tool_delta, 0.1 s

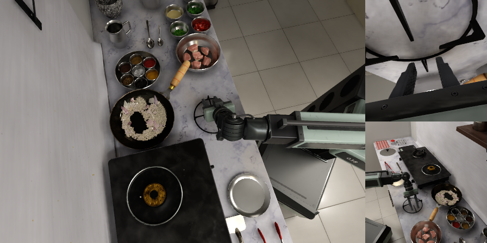R 108 812 382, -17 70 70, -97 0 -24, 40. Camera 1665, -1 94 34, 100 1 0

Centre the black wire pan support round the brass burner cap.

R500499502500501500463
